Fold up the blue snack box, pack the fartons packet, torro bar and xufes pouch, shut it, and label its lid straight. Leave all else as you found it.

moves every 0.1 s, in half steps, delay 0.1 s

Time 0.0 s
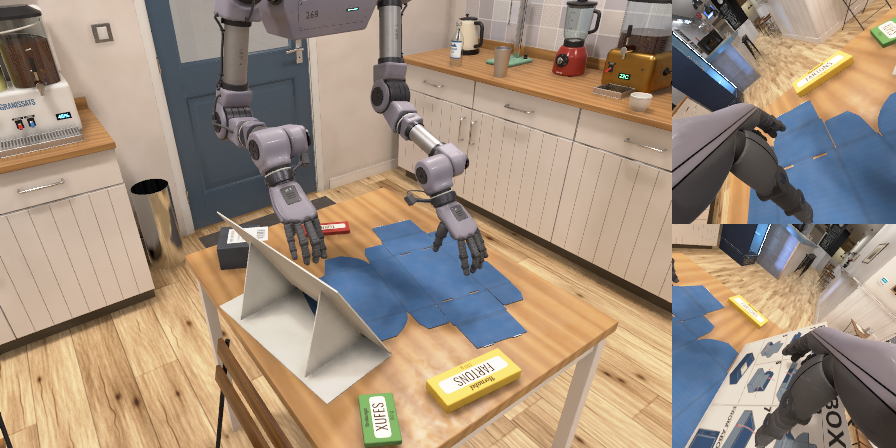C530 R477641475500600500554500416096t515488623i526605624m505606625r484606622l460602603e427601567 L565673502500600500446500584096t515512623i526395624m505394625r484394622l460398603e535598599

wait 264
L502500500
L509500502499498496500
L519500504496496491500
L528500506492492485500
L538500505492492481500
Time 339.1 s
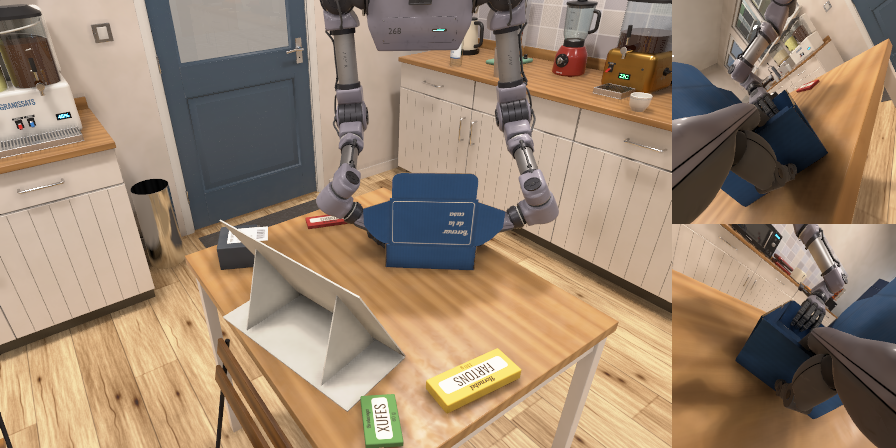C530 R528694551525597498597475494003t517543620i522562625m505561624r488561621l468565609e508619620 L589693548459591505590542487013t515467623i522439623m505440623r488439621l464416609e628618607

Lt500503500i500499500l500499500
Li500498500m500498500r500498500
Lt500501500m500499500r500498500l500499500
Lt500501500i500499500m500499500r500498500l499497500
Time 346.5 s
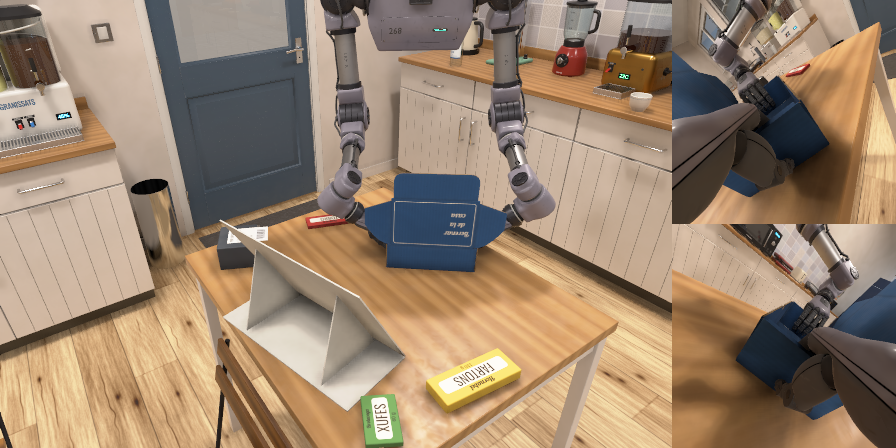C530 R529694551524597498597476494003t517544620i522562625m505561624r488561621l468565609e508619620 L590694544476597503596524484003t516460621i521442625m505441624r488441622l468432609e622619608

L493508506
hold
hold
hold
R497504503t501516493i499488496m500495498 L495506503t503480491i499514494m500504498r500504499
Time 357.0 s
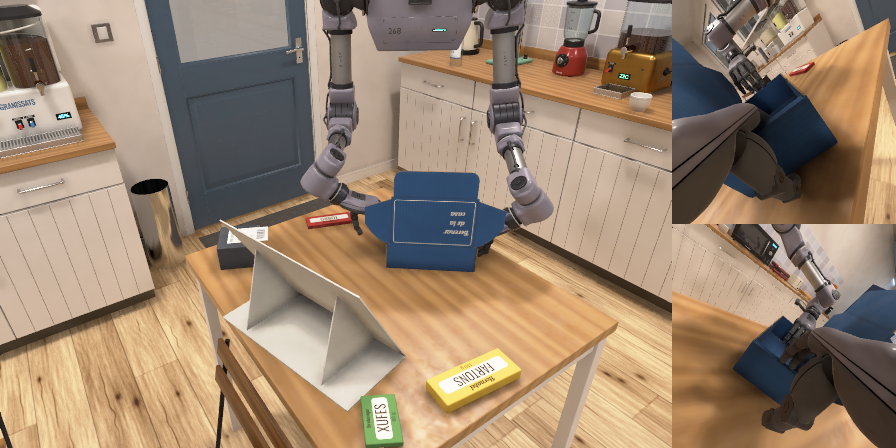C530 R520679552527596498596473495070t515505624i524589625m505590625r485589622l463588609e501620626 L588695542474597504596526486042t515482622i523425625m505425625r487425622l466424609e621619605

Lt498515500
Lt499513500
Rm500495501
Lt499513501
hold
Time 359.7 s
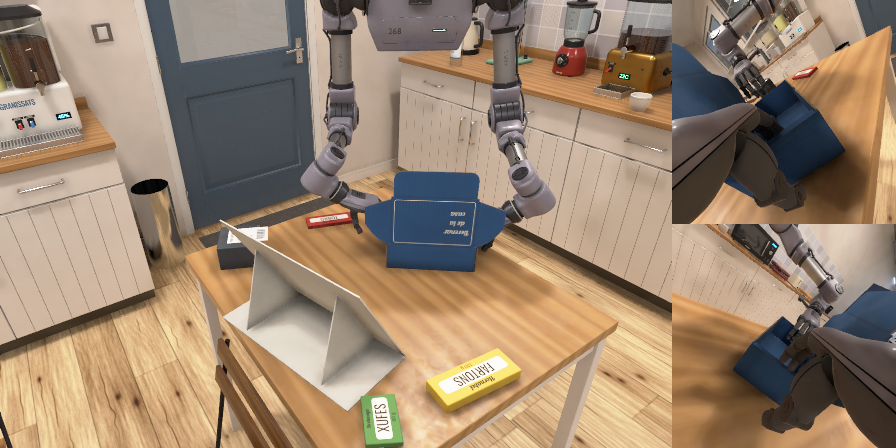C530 R519677552526596498596474494068t515505624i524589625m505586626r485589622l463588609e501620627 L588687542474596504595526486062t516496623i524419625m505419625r486419622l465418609e623619608

R500464500 L500416502t499504501i501490500m500490500r499490500l499494499
L500460500t500502500l499494498
R500498500 L500492500m500497500
Rm500501500 Lt500499500
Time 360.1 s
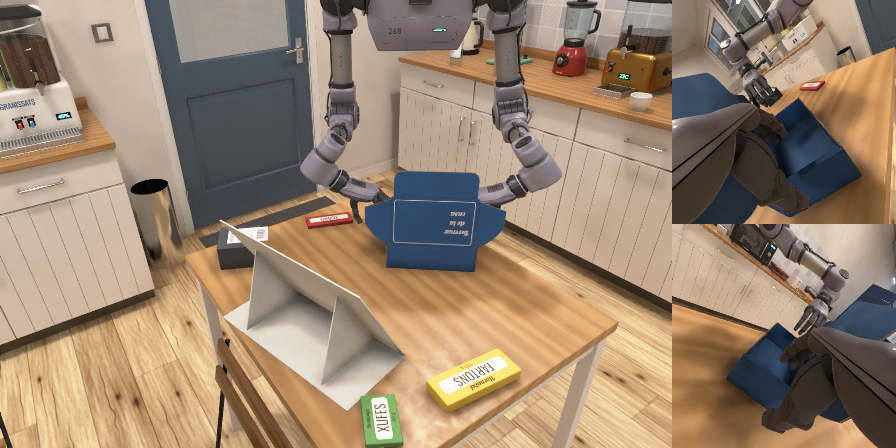C530 R520669552526597498596474494069t515505624i524589625m505588625r485589622l463588609e501620628 L588670542474597503595526486081t515502624i525407625m505406625r485406622l463409608e627619612

Lt500499500
R495476503 L513478503
R486440510 L536442506
R481412515 L555414508
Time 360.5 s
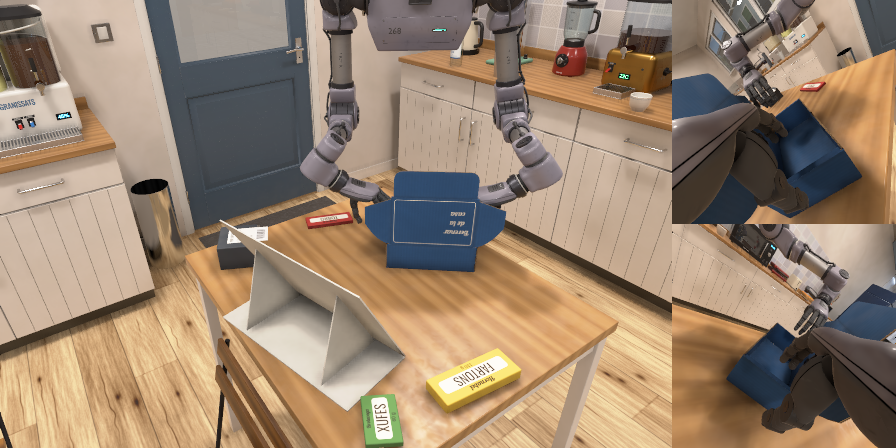C530 R519668552526597498596474494070t515505624i524589625m505589625r485589622l463588609e501620628 L589669542474596504595527486080t515501624i525406625m505406625r485405622l462407608e629618613

R479408515 L558410511
R476404512 L553408500
R476404510 L552410484
R478404503 L542422453
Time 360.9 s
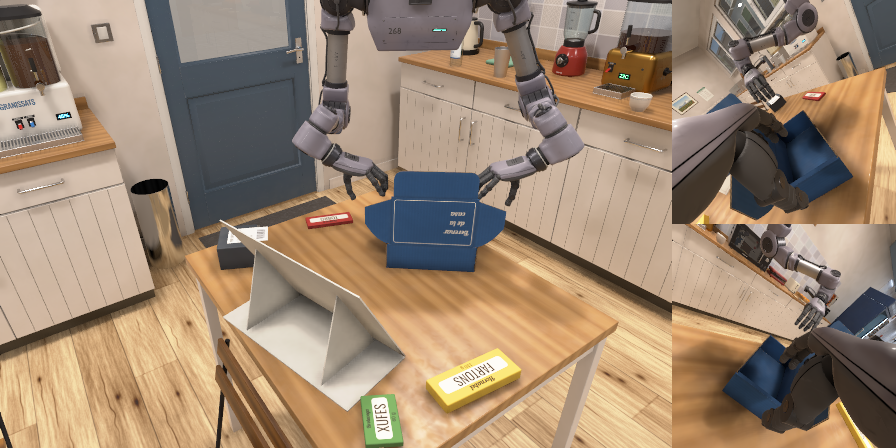C530 R515649555525597498597475494070t515505624i524589625m505589625r485589622l463588609e493620632 L600651543474597504596526486080t515501624i525406625m505406625r485405622l462407608e650611614

R481404498 L529438423
R480402494 L516454404
R480400492 L511462397
R481402490 L502482397
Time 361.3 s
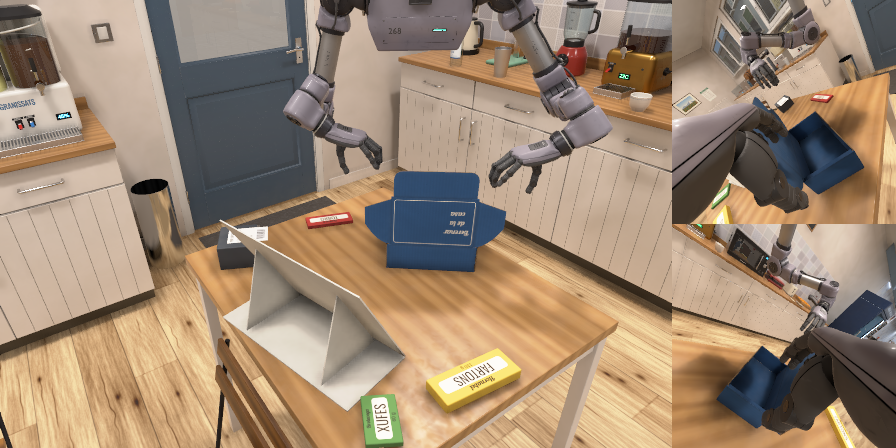C530 R511629555525597498597475494070t515505624i524589625m505589625r485589622l463588609e479617629 L607637530474596504595527486080t515501624i525406625m505406625r485405622l462407608e658605600

R483404490 L491510399
R486426493 L476542409
R493464497 L468566425
L464582435
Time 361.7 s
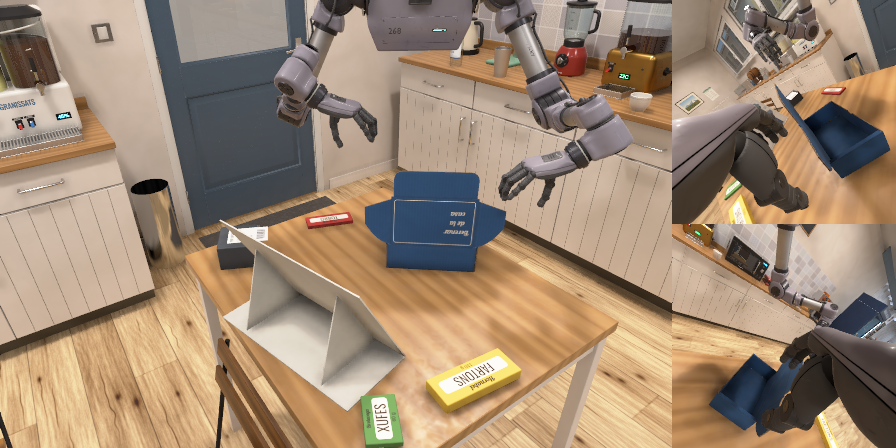C530 R507610553525597498597475494070t515505624i524589625m505589625r485589622l463588609e462610621 L605638509473596504595527486080t515501624i525406625m505406625r485405622l462407608e644607580

L463584441
L462582441
L464582443
L471566455
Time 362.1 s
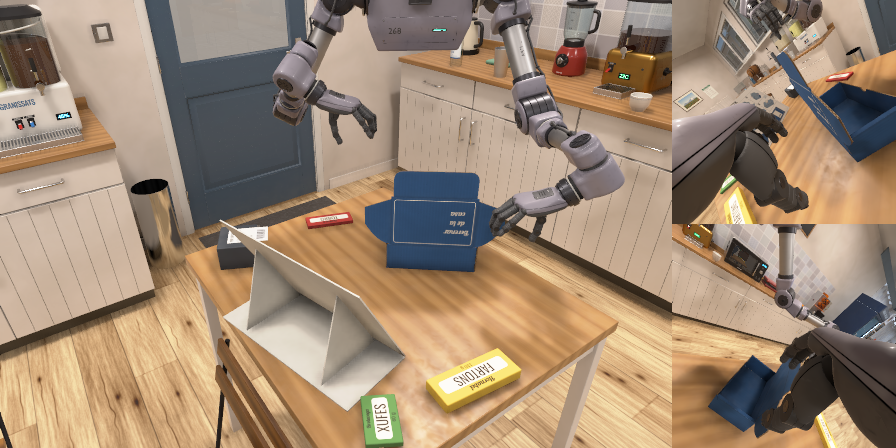C530 R507609553525597498597474494070t515505624i524589625m505589625r485589622l463588609e460610621 L598654496473596505595528486080t515501624i525406625m505406625r485405622l462407608e627604566

L486536477
L499512494
hold
L500502500
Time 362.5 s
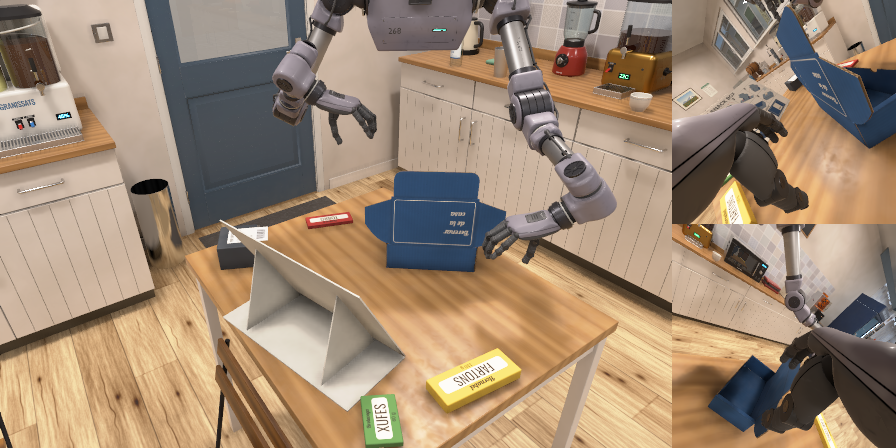C530 R507609553526597498596474494070t515505624i524589625m505589625r485589622l463588609e460610621 L594663491473596504595527486080t515501624i525406625m505406625r485405622l462407608e621598557

hold
hold
B501499500
B504495503
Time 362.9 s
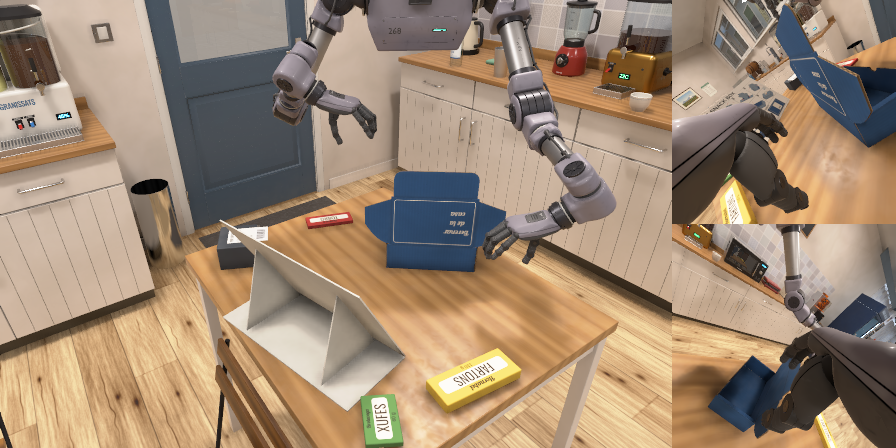C530 R507609553526597498596474494070t515505624i524589625m505589625r485589622l463588609e460610621 L594663491474596504595527486080t515501624i525406625m505406625r485405622l462407608e621599557

B508489506
R498500499 B514483510
B519477514
B524471518
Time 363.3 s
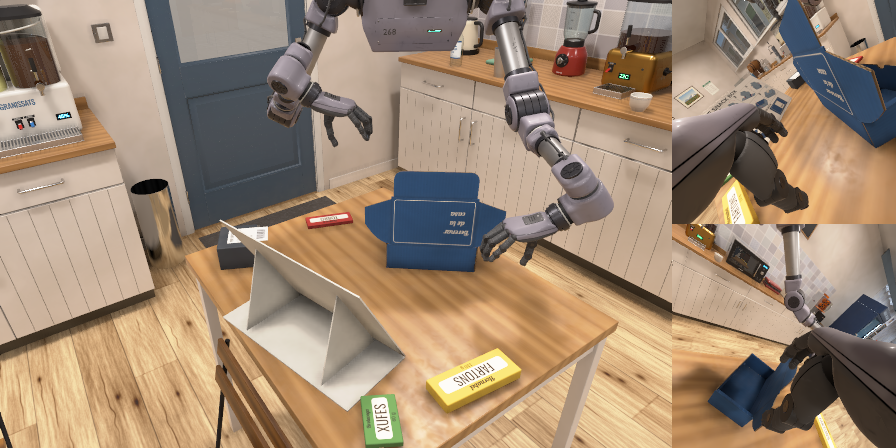C530 R503609549526597499597474496070t515505624i524589625m505589625r485589622l463588609e456610617 L591663488474596503596527488080t515501624i525406625m505406625r485405622l462407608e618599556

B528465521
B532461523
B536457526
B540453529
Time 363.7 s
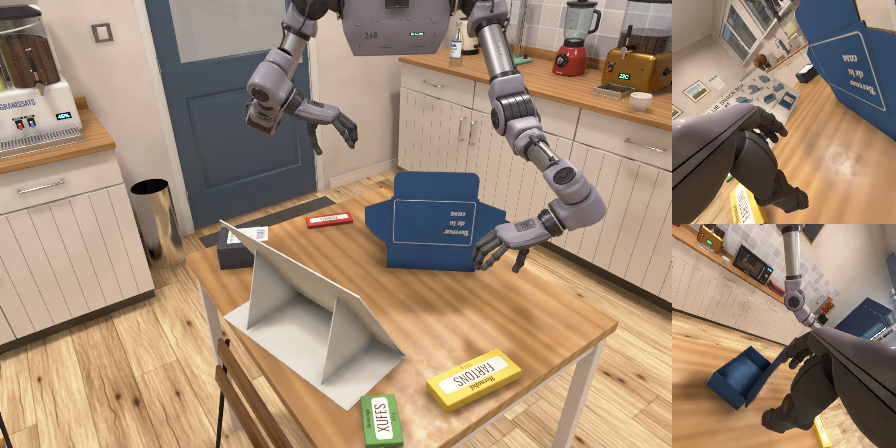C530 R493610536526597501597474502070t515505624i524589625m505589625r485589622l463588609e442610602 L584663481473596502596527494080t515501624i525406625m505406625r485405622l462407608e607599550

B542450531
B545447533
B547444534
B548443534
